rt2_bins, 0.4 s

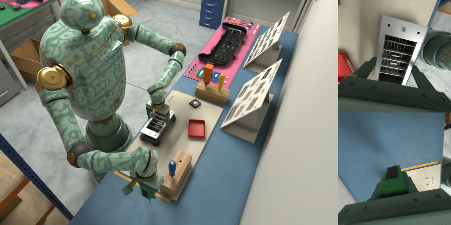R 563 -358 191, -1 0 -100, -100 1 1, 42. L 388 27 80, 0 0 -100, -100 1 0, 95. Base. Camera 803 -659 1057, -30 59 -75, 89 46 1

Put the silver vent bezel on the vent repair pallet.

0 128 128 128 128 128 128 182 128 188 128 128 128 128 58 128 128 128
